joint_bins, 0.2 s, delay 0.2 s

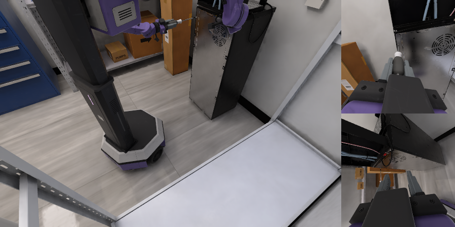R joints 145 25 -45 123 -100 76 57, 440 -444 981, 80 32 -50, -21 -64 -74, 47. L joints 21 22 120 86 -87 36 -98, 585 4 855, 92 -38 -1, -36 -87 -33, 29. Torso joints 784. Base. Camera -403 -727 1312, 51 41 -76, 60 -80 -3

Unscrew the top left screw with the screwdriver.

127 129 128 127 128 128 128 127 127 126 131 126 129 125 119 53 129 128 128 128
